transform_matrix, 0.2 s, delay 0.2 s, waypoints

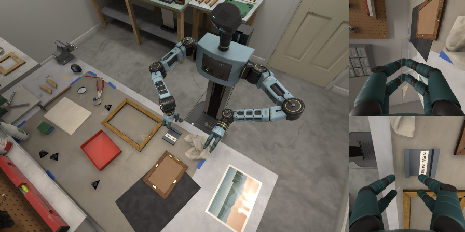R 532 -62 96, -1 0 -100, 100 1 -1, 45, tips 19 -30 131, 19 31 131, -19 31 131, -19 -30 131. L 569 219 147, 98 0 -19, -19 -1 -98, 0, tips 19 4 127, 19 -7 130, -19 -8 130, -19 3 128. Base. Camera 903 290 1047, -38 -33 -86, -58 81 -6
right matrix: -0.009 1.000 -0.009 0.532 1.000 0.009 -0.004 -0.062 -0.004 -0.009 -1.000 0.096; gripper: 0.045; thumb: 0.019 -0.030 0.131; index: 0.019 0.031 0.131; middle: -0.019 0.031 0.131; ring: -0.019 -0.030 0.131
left matrix: -0.002 -0.193 0.981 0.569 -1.000 -0.006 -0.003 0.219 0.006 -0.981 -0.193 0.147; gripper: 0.000; thumb: 0.019 0.004 0.127; index: 0.019 -0.007 0.130; middle: -0.019 -0.008 0.130; ring: -0.019 0.003 0.128
base: 0.000 0.000 0.000

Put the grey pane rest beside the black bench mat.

right matrix: -0.018 1.000 -0.005 0.531 1.000 0.018 0.002 -0.032 0.003 -0.005 -1.000 0.089
left matrix: 0.003 -0.187 0.982 0.569 -1.000 -0.007 0.002 0.218 0.007 -0.982 -0.187 0.148; thumb: 0.019 -0.014 0.118; index: 0.019 0.033 0.095; middle: -0.019 0.032 0.096; ring: -0.019 -0.026 0.108
base: -0.001 -0.001 0.000
